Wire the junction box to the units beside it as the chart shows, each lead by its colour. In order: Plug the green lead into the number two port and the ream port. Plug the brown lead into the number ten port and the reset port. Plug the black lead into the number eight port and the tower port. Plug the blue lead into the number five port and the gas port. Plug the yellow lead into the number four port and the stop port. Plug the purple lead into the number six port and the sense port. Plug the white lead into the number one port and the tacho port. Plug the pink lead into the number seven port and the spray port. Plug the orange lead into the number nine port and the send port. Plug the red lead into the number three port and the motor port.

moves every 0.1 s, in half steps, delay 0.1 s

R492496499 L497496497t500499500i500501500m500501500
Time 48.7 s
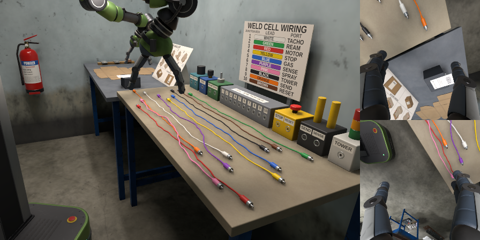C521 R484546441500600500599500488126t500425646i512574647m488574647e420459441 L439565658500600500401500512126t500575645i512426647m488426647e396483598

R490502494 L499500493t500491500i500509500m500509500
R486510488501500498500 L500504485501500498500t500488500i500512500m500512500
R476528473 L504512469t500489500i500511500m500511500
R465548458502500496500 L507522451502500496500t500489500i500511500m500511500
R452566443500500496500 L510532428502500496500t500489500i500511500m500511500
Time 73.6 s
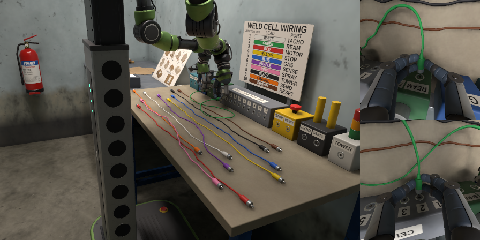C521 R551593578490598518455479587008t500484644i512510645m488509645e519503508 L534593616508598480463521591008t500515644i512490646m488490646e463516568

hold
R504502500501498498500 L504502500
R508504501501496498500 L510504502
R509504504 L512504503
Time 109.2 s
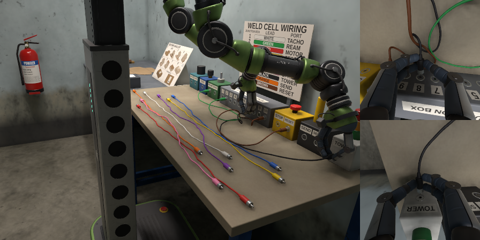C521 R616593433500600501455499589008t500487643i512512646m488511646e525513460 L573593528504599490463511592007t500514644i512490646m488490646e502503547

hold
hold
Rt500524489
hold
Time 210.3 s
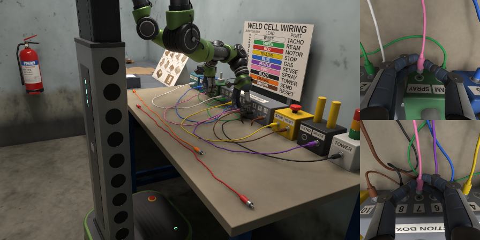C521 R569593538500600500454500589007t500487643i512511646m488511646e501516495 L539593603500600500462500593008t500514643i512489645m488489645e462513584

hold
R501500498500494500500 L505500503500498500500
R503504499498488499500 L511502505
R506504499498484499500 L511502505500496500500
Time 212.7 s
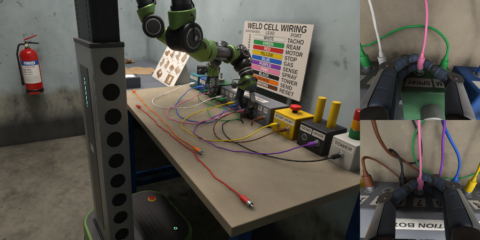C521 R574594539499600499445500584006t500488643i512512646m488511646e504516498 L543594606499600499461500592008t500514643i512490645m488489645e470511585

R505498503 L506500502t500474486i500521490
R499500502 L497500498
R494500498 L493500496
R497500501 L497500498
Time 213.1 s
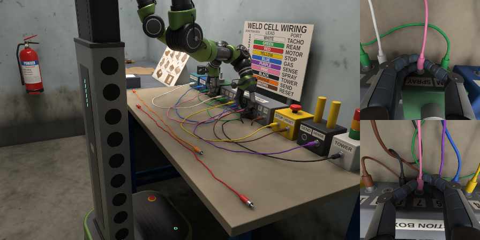C521 R574594539500600500445500584006t500488643i512511646m488511646e504516497 L544594606500600500461500592008t500514643i512489645m488489645e470511585

R501500503 L500498500
hold
hold
hold
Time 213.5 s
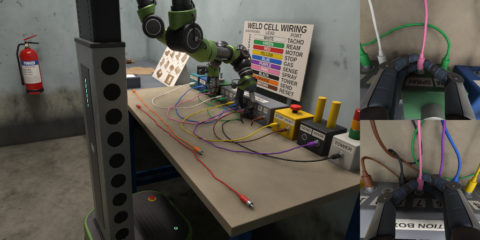C521 R574594539500600500446500584006t500488643i512511646m488511646e503516497 L544594606500600500461500592008t500514643i512489646m488489645e469511585

Rt500524487i500479490m500478489 Lt500480491i500517493m500516493
Rt500518491i500485493m500484492 Lt500493497i500506498m500506498
Rt500504499i500497498m500496498 Lt500501500i500499500m500499500
Rt500495502i500505500m500505500 Lt500502500i500498500m500498500
Rt500494503i500506501m500506501 Lt500502500i500498500m500498500
Rt500494502i500505501m500506500
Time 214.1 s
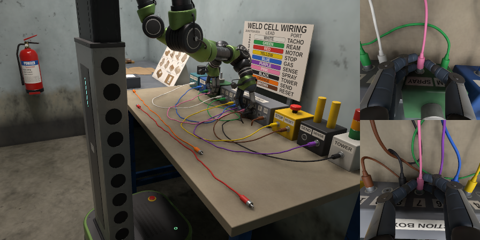C521 R574594539500600500446500584012t500485644i512514646m488513646e503516497 L544594606500600500461500592013t500517644i512487646m488487646e469511585

Rt500496502m500506501 L498498499
R494492498t500499500m500507501 L492488497
R490482496i500500501m500507502 L486474496500498500500
R485464493i500499500m500507502 L471454498500494500500i500497500m500497500
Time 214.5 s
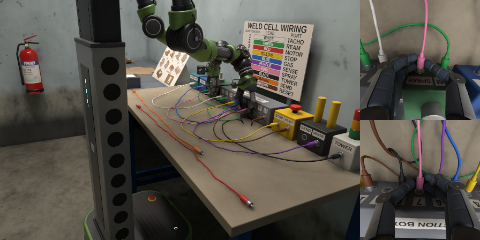C521 R574594539500600500446500584019t500481646i512518646m488516646e503516497 L544593606500600500461500592014t500518644i512486646m488486646e469511585

R480450490500504500500i500499500 L448442503500488500500t500500501i500496500m500496500
R468452482500512500500m500499500 L419452515500478500500t500501501i500496500
R458462476500522500500m500497500 L391474526500468500500t500502501
R449478468502530501500 L372492535499460502500t500502501
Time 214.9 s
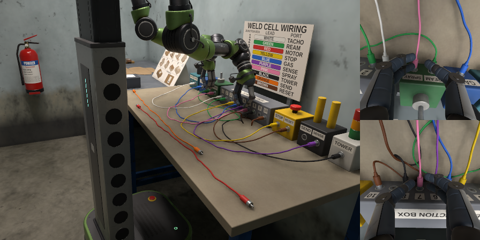C521 R571587537500600500449500586021t500481645i512517647m488520647e500516494 L535585607501600500454500589018t500518645i512483646m488483646e460514585

R446490466502536501500 L364498539499454502500m500499501
R444498462502538501500 L361500540499454502500
R444500462502538501500 L359502539502454501500i500499500
R445500460502538501500 L359502539502454501500
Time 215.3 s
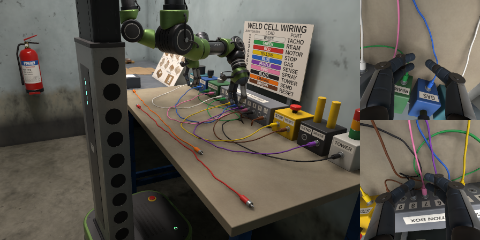C521 R562585532500600501466499594019t500481645i512517647m488518647e495516489 L514585613501600499434501575021t500520645i512482646m488481647e444516585

R444502462502540501500 L359502539502454501500
R444502462503540502500 L359502539502454501500
R444502462503538502500i500501500 L359502539501454503500
R445502460506538502500 L361502540501454503500
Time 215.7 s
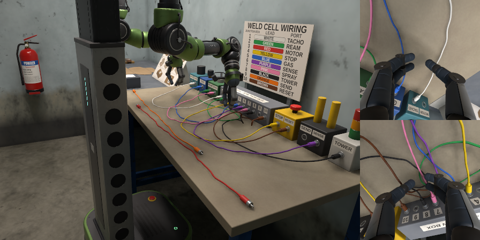C521 R553585526500600503488497599019t500481645i512517647m488518647e490516484 L491586620501600500417501555021t500520645i512481646m488481647e428516580

R446500461506538502500 L363502541502452501500
R444502462509538501500 L362502543502452501500
R444502462510538499500 L361502545502452501500
R444502462510538499500 L362500546502452501500
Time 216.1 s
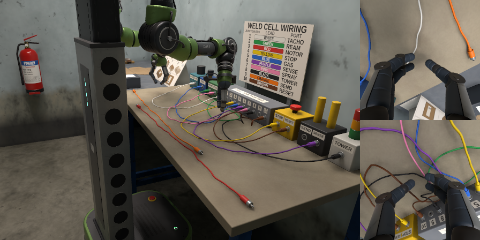C521 R544586520501600507509493599020t500481645i512518647m488518647e483515478 L469586627501600499405501531021t500520645i512481646m488481647e420514570

R445502463508538498500t500499500 L362502546502452501500
R445502463507538500500 L362502543501454503500
R444502462506538499500 L361502540501456503500
R444500462503538499500 L359502536501456503500
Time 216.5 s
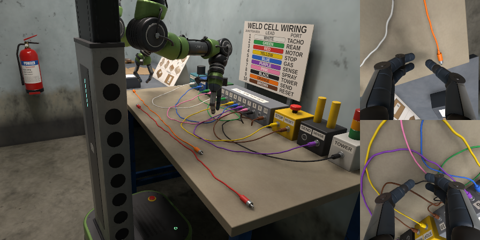C521 R535586514504599511530488595021t500480645i512518647m488518647e474512472 L447586634501600499400501505021t500520645i512481646m488481647e424512560

R444502462503538499500 L358502534501456503500
R444502462500538500500 L357502532501456503500
R444502462500538500500m500501500 L357502535501456503500
R442502464499538502500 L356502537501456503500
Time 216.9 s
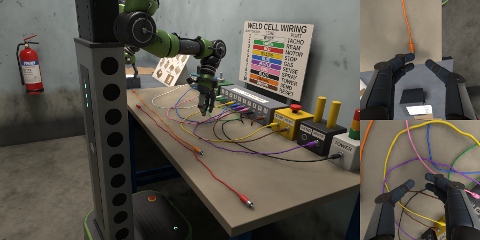C521 R526587508507599511550487586021t500480645i512518647m488518647e466509467 L424587640502600499402501480021t500520645i512481646m488481647e435513559

R441504463498538503500 L358502538501456503500
R439506462495536504500 L359504539500456504500
R440510460494534506500 L367506539500456504500
R445512463493528507500 L382510534500460504500
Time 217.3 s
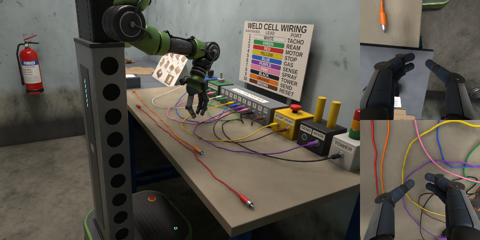C521 R517587502507599508566489574021t500480645i512518647m488519647e459505463 L402587646501600500410501456021t500520645i512481646m488481647e441515570

R452512467493522507500 L403512526501464503500
R466510476494516506500 L429512519501472503500
R476506482497510505500 L454508513499480502500
R488504490498506503500 L474504507
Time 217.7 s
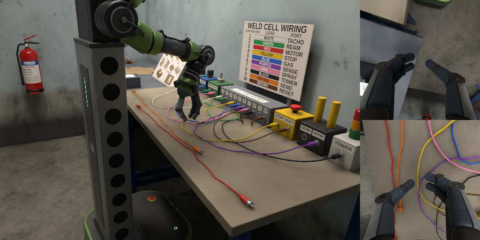C521 R509589497505600504575494565021t500480645i512518647m488519647e454502461 L387589650501600500420501440021t500520645i512481646m488481647e438516583

hold
hold
hold
hold
hold
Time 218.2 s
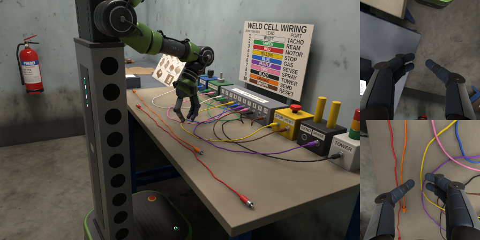C521 R508589496504600503577495564021t500480645i512518647m488519647e453501462 L385590650500600499422500437021t500520645i512481646m488481647e436516587

hold
R503502499 L504500500
hold
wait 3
B500499499
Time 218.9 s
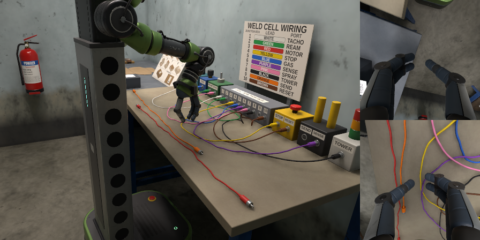C521 R509590496504600503577495564021t500480645i512518647m488519647e453502462 L385590651500600499422500437021t500520645i512481646m488481647e436516587

B501491490
B504477474
L503496495502500501500 B506462458
B506452447
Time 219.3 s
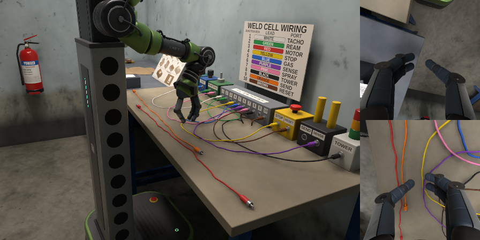C521 R509589492504600502579495561021t500480645i512518647m488519647e454502459 L391591651501600499420500440021t500520645i512481646m488481647e442516584

B506448443
B506452447
L497500503 B505462458
B503477474
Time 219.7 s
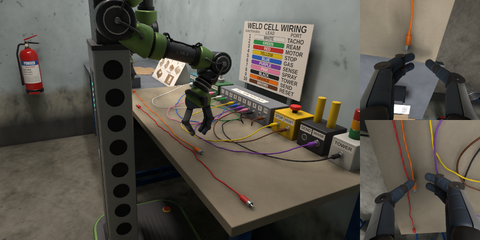C521 R518590463503600503588496548021t500480645i512518647m488519647e455502442 L427589639499600500411500454021t500520645i512481646m488481647e464516566

hold
hold
hold
hold
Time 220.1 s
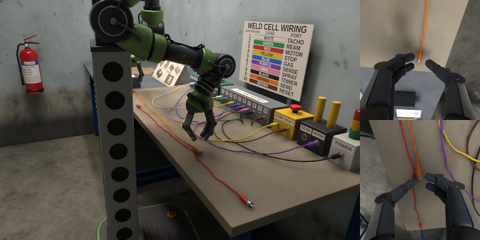C521 R517590456504600502590495544021t500480645i512518647m488519647e456502436 L435590637500600500409500458021t500520645i512481646m488481647e469516563

hold
hold
hold
hold
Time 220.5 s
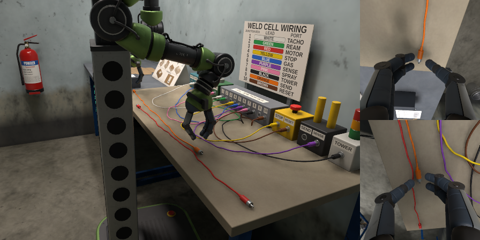C521 R518590457504600502590495544021t500480645i512518647m488519647e455502438 L435590637500600500409500458021t500520645i512481646m488481647e469516562

hold
hold
hold
hold
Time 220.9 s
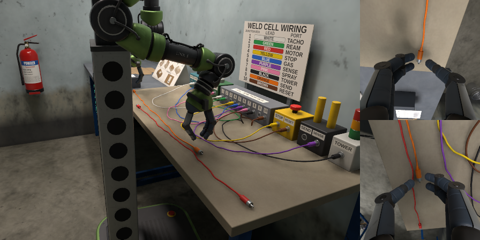C521 R517590457504600502590495544021t500480645i512518647m488519647e456502437 L435590637500600500409500458021t500520645i512481646m488481647e469516562

hold
R501506496 L501504496
R501512498499500502500 L501510498
R499522497499500504500 L501522498
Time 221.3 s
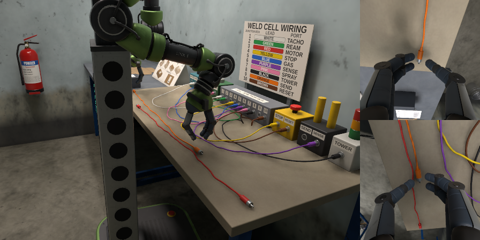C521 R518590457504600502590495544021t500480645i512518647m488519647e456502437 L435590637500600500409500458021t500520645i512481646m488481647e469516562

R499530497497500508500 L501528498
R499530497 L501528496
R501524498498500506500 L501522496
R501516498
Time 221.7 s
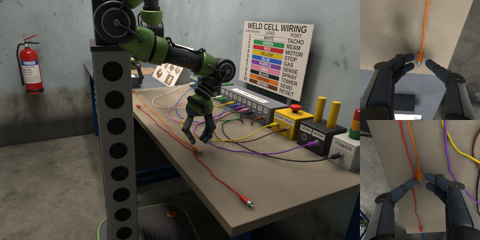C521 R517594456501600501590499544021t500480645i512518647m488519647e458503438 L435594636500600500409500458021t500520645i512481646m488481647e469516563

L501506498
hold
hold
hold
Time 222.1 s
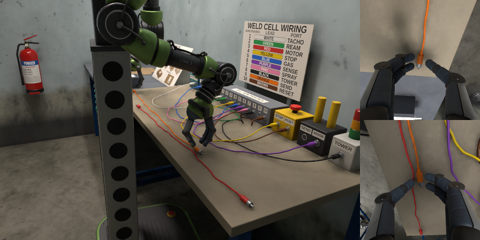C521 R517596456500600500590500544021t500480645i512518647m488519647e459504439 L435596636500600500409500458021t500520645i512481646m488481647e469516563

R500504500500498500500
R500508500500496500500 L498502499502502501500
R501516503500494500500 L498504499
R503522503500492500500 L499506497500504500500
R503524503500492500500 L500508500500506500500
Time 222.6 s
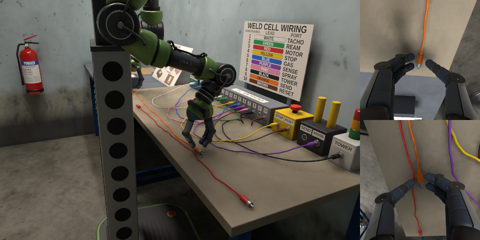C521 R517597456500600500589500545021t500480645i512518647m488519647e460504438 L435596636500600500409500459021t500520645i512481646m488481647e469516563

R502522501 L500512500500506500500
R504514501 L499514502500508500500
R506508502 L497516501500508500500
R509502505 L497518501
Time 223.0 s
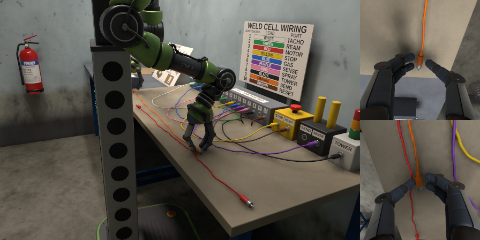C521 R518601457500600500588500548021t500480645i512518647m488519647e462505438 L435598636500600500408500462021t500520645i512481646m488481647e469516563

R509500505 L498518499500504500500
R509500505 L500518500
R509502503 L501516498
R508506503 L500514500
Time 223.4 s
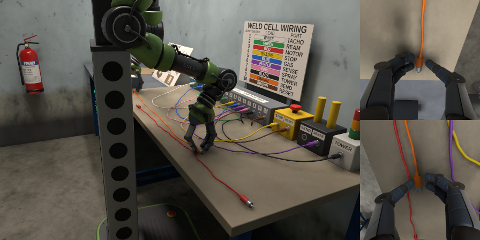C521 R519601458500600500588500548021t500480645i512518647m488519647e463506438 L435601637500600500407500464021t500520645i512481646m488481647e469516564

R504510501 L500514500
R502514501 L500512500
R500516500 L501514498
Ri500501500
